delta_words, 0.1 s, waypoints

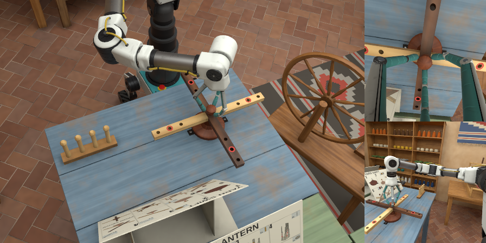R 160 1072 786, 0 100 0, 100 0 7, 37, tips 0 -25 198, 21 12 199, -23 12 199. Base. Camera 1187, 4 83 56, 100 -5 0

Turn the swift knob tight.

R right 0 tipaway 0 open 3t500500500i502502500m498501500 B500500500
